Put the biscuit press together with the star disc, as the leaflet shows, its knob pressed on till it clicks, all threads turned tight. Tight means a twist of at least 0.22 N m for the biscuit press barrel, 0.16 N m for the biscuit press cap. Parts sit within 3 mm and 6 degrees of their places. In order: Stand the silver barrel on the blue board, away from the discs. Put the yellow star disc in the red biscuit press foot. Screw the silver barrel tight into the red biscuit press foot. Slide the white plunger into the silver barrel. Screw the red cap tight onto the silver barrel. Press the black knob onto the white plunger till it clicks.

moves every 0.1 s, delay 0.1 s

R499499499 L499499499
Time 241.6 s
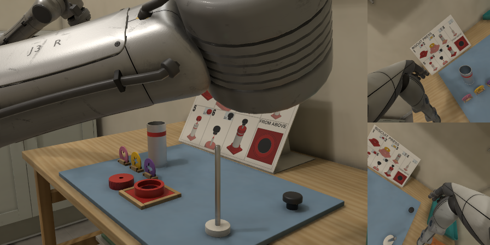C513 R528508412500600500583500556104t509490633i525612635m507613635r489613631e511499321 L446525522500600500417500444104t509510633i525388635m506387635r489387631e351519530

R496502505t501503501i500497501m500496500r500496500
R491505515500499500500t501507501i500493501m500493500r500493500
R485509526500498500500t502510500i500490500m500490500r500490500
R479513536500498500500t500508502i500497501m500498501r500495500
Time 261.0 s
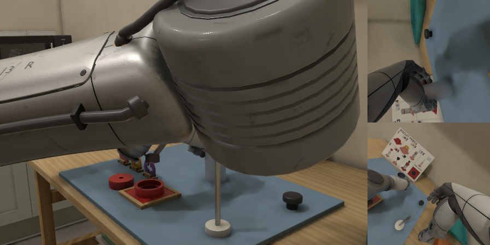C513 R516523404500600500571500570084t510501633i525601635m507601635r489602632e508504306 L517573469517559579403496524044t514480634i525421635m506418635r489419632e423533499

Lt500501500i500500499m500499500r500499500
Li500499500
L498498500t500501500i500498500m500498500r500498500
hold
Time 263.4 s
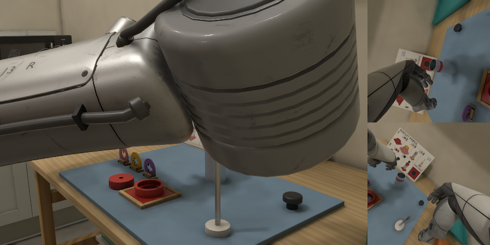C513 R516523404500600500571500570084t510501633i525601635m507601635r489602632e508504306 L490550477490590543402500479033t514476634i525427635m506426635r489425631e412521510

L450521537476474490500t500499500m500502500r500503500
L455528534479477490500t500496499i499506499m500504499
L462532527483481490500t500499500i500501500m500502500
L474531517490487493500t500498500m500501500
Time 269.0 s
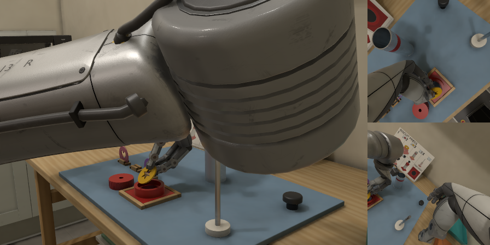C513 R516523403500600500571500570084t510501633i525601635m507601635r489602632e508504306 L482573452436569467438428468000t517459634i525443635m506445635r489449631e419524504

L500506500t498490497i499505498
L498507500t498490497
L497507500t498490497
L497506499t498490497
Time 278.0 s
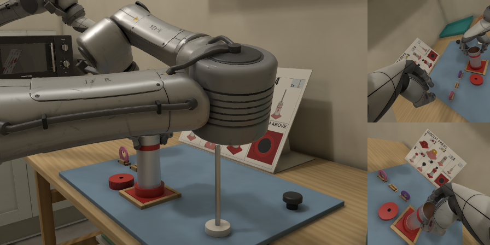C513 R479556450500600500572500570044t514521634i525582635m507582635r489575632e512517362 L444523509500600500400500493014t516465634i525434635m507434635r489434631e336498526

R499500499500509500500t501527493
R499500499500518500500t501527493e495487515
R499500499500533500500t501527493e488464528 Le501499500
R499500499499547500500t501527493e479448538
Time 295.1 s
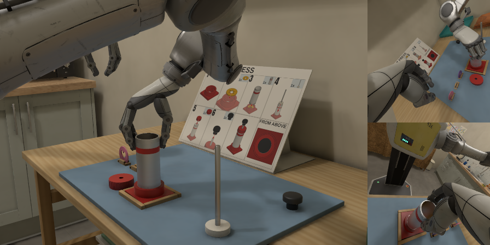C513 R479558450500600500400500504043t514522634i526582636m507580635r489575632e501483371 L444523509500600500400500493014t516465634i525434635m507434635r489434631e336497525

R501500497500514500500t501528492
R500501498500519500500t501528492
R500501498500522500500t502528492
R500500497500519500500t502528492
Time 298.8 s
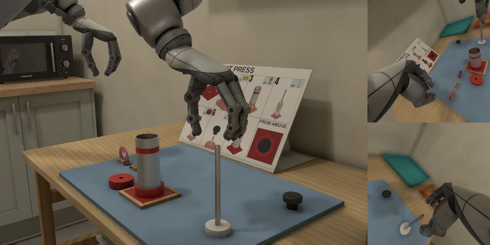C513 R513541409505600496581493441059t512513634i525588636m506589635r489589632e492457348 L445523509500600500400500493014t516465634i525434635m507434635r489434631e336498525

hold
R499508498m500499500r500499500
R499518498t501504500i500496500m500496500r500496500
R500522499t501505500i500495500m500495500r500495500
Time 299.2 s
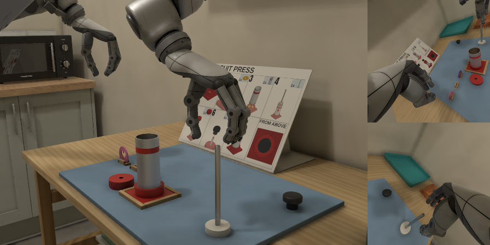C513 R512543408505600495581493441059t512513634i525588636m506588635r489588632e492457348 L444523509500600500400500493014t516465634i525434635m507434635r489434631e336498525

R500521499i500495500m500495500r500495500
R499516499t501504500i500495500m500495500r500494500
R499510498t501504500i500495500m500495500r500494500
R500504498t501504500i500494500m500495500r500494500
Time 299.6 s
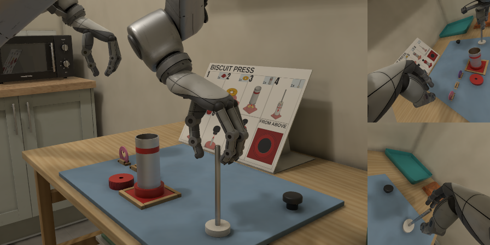C513 R513551409505600495581493441047t513519634i525582636m506582635r489581632e495461351 L445523509500600500400500493014t516465634i525434635m507434635r489434631e336498525

Rt501504500i500494500m500495500r500494500
Rt501504500i500494500m500495500r500494500
Rt501504500i500494500m500495500r500494500
Rt501504500i500494500m500495500r500494500
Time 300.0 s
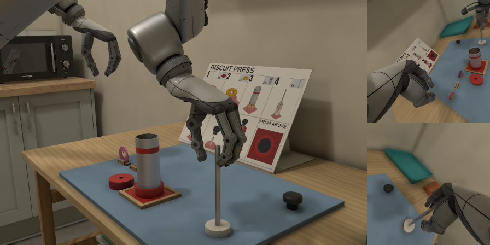C513 R513552409505600495581493441035t514524634i525574636m506575635r489574632e495462351 L444523509500600500400500493014t516465634i525434635m507434635r489434631e336498525

Rt501504500i500494500m500495500r500494500
Rt501504500i500494500m500495500r500494500
Rt501504500i500494500m500495500r500494500
Rt501504500i500494500m500495500r500494500
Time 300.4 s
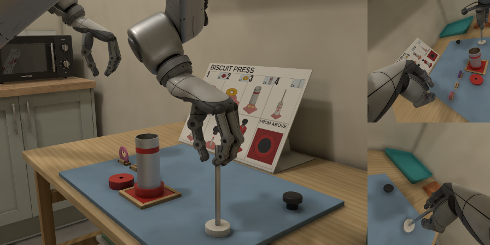C513 R513552409505600495581493441023t515528634i525567636m506569636r489566632e495462351 L444523509500600500400500493014t516465634i525434635m507434635r489434631e336498525

Rt501504500i500494500m500495500r500494499
Rt501504500i500494500m500495500r500494499
Rt501504501i500493500m500495500r500494500
Rt501504500i500494499m500494499
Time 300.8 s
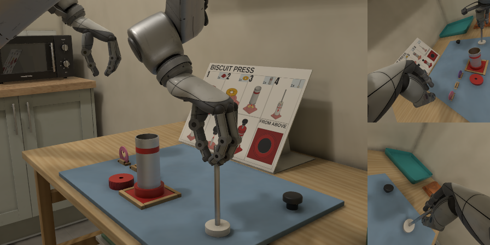C513 R513552409505600495581493441012t516533634i525560636m506563636r489559631e495462351 L444523509500600500400500493014t516465634i525434635m507434635r489434631e336498525

Rt501505500i500496499m500494500
Rt501506500m500495500
Rt501505500m500496500
Rt500503499i500499500m500499499r500497500
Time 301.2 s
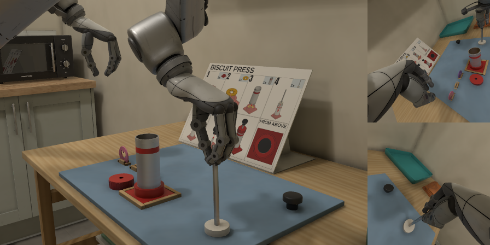C513 R513552409505600495581493441002t516538635i525555635m506557636r489556632e495462351 L444523509500600500400500493014t516465634i525434635m507434635r489434631e336498525

Rt500506497i499496498m500498498r500496500
Rt501510496i498493497m500497497
Rt501511497m500496498
R499497499t500506498i499498499
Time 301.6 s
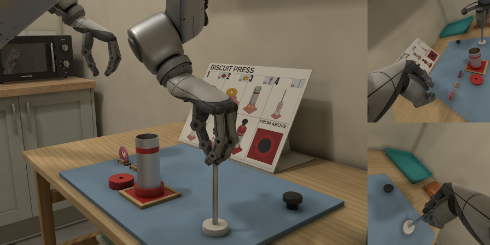C513 R513552409505600495581493441000t517539634i524553634m506558635r489552632e495462351 L444523509500600500400500493014t516465634i525434635m507434635r489434631e336498525

R499488499t500506499
R499476499t500505498e493489495
R498464500t500506498e490484492
R497455502501499500500t500506498i500497499e488483491
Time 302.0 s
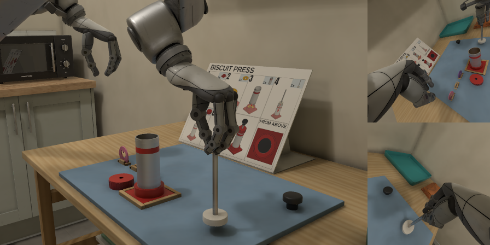C513 R513545409505600495581493441000t517539634i524554635m506558635r489552632e494460349 L445523509500600500400500493014t516465634i525434635m507434635r489434631e336498525

R494454506501498501500t500508498i500496499e488485494
R491457511501497502500t500509498e488487499
R488462516501495502500t500509497m500495498
R484465521501494502500t500510497i499496499
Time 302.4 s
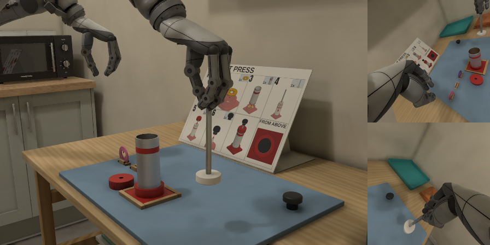C513 R509526413504600497583495444000t517540634i525553635m506558635r489552632e488452346 L444523509500600500400500493014t516465634i525434635m507434635r489434631e336498525

R480470525502494503500t500510497m500494497
R478474529502493503500t500509497i499495498m499493497
R476478532502492504500t500510497
R474483534503491504500t500510497e489495524
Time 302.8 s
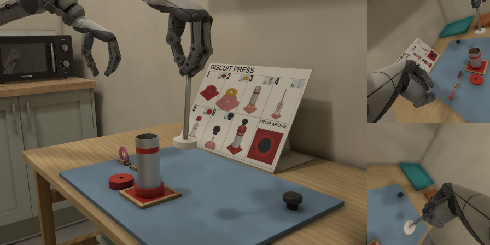C513 R501514425500600499588500453000t517540634i525552635m506557636r489552632e483448351 L444523509500600500400500493014t516465634i525434635m507434635r489434631e336498525

R473491535503490504500t500510497i499498499
R473496535503490504500t499509497
R477500531502492504500t499509497
R480501526502493504500t499509497m500493496
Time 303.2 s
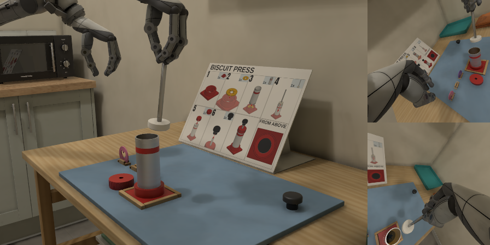C513 R489511441493600502594507465000t517541634i525551634m506558636r489552632e479447362 L444523509500600500400500493014t516465634i525434635m507434635r489434631e336497525

R485505519502495503500t499509497
R490509512501496502500t499509497
R494509506t499509497
R497506501t499509497m500493497
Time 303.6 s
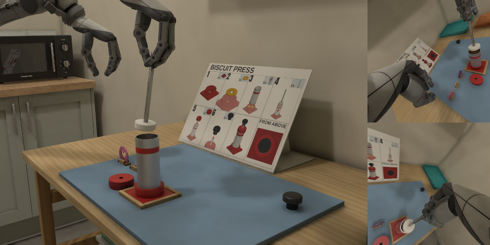C513 R483514449489599502595511472000t517541634i525551634m506557635r489552632e478449369 L444523509500600500400500493014t516465634i525434635m507434635r489434631e336497525

R499502499501500501500t499509497i499498500
Rt498509497
R500499498t498509497
Rt498509497m500492496
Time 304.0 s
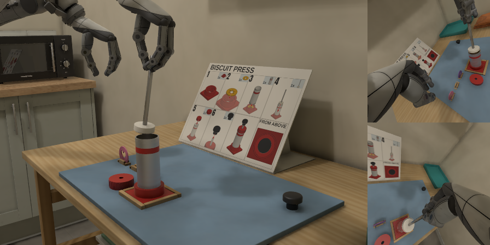C513 R483515449488599502595512472000t517541634i524551635m506558636r489552632e479450370 L444523509500600500400500493014t516465634i525434635m507434635r489434631e336497525

Rt498509497
R499503497t498509497
R499506496t498509497m500493497
R501505495t498509497
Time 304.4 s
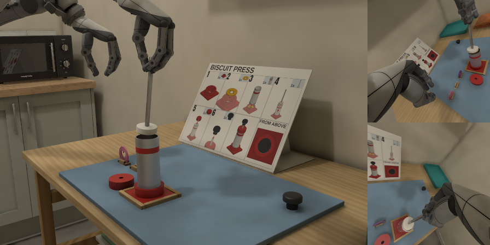C513 R483516449488599502595512472000t517541634i524551635m507558636r489552632e479450370 L444523509500600500400500493014t516465634i525434635m507434635r489434631e336497525

R504502495t498509497
R505501495t498509497
R505500495t498509497e500500499
R503500496500500499500t497509497
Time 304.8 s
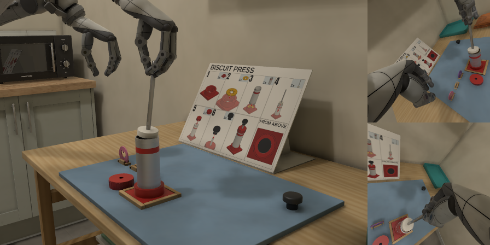C513 R485518447488599503595512472000t517541634i524551635m507558636r489552632e480451368 L444523509500600500400500493014t516465634i525434635m507434635r489434631e336497525

R500501498500500498500t497509497
R494502501499500496500t497509497
R489503502498500494500t497509497m499492496
R486503503498500492500t497509497i500499500
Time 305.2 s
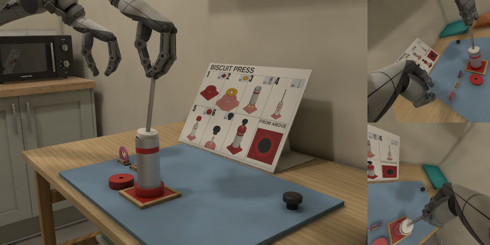C513 R484519448493600501596507472000t517541634i524551635m507558636r489552632e479450369 L445523509500600500400500493014t516465634i525434635m507434635r489434631e336498525

R486504503498500491500t497509497
R491502501t497509497
Rt497509497m500492496
R500501498500500500500t497509497
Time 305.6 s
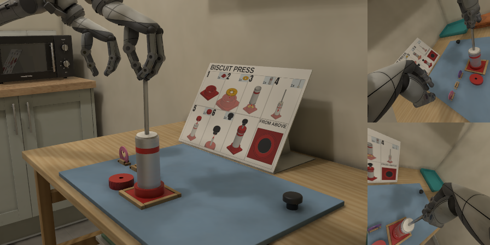C513 R479520449502600499596498472000t517540634i525551635m506557636r489552632e473448375 L444523509500600500400500493014t516465634i525434635m507434635r489434631e336498525

Rt497509497
R499501499t497509497
R499509499500500499500t497509497
R499519500t496509497
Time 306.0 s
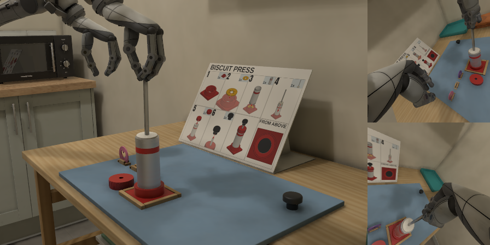C513 R480520449502600499596498472000t517540634i524551635m506557635r489552632e473448375 L444523509500600500400500493014t516465634i525434635m507434635r489434631e336498525

R500527500499500498500t496509497i500501500
R500532501499500498500t496509497
R499535501500500498500t496509497i500501500
R498536501500500498500t496510497
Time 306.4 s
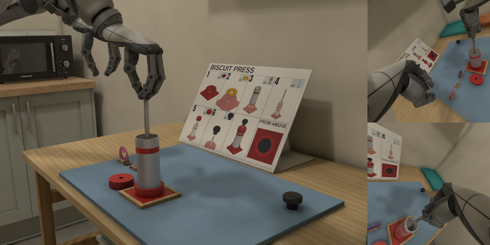C513 R479532450505600498596495472000t517540634i524550634m506557635r489552632e474452379 L444523509500600500400500493014t516465634i525434635m507434635r489434631e336498525

R499531500t496510497e501512516
R500527499t496510497
R500521498t496510497
R500515498t496510497
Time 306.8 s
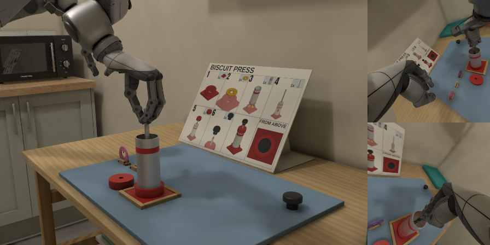C513 R479544450506600497596493472000t517540634i524550634m506557635r489552632e475456385 L444523509500600500400500493014t516465634i525434635m507434635r489434631e336497525

R500509498t496510497
R500506499t496510497
Rt496510496
Rt496510497
